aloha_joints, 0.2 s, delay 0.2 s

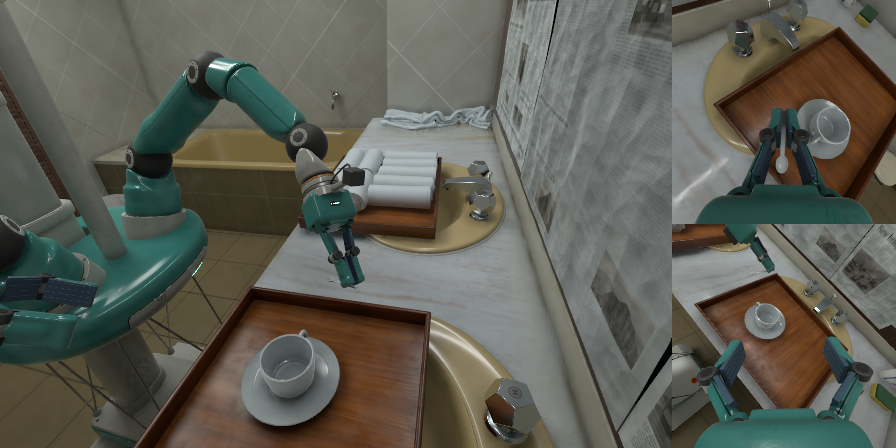R joints 32 -2 116 54 46 49, 476 -323 267, 69 47 -54, 70 -63 34, 96. L joints -19 53 72 26 25 -46, 677 -96 153, 44 -61 -66, -68 -71 19, 5. Torso joints 494. Camera 796 -478 491, -28 81 -52, 96 28 -9
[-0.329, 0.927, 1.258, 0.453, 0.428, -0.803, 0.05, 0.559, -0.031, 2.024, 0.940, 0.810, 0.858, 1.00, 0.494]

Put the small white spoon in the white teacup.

[-0.369, 0.960, 1.296, 0.979, 0.452, -1.474, 0.00, 0.559, -0.030, 2.024, 0.940, 0.810, 0.858, 1.00, 0.494]
